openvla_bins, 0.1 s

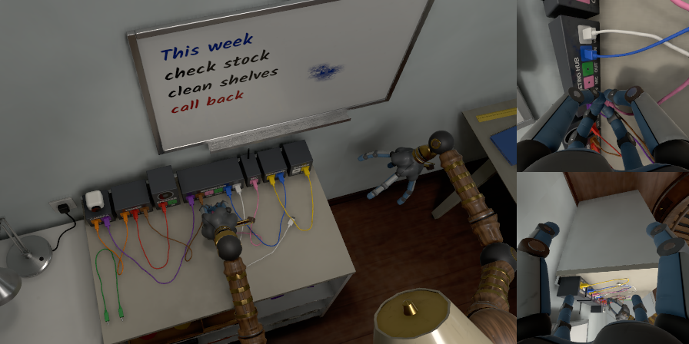R 462 28 1893, -53 45 71, -51 50 -70, 195, tips 0 -110 179, 109 0 179, 0 109 179, -109 0 179. L -164 140 1841, -26 -35 90, 78 47 41, 6, tips 0 15 178, 7 2 172, 0 -10 175, -14 -7 177. Base. Camera 1755, 4 -47 -88

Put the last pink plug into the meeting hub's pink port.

128 128 128 128 128 128 255 128 128 128 128 128 128 128 128 128 128 128 128 129 127 129 127 129 132 0 128 128 128 128 128 128 128 128 128 128 128 128 128 128 128
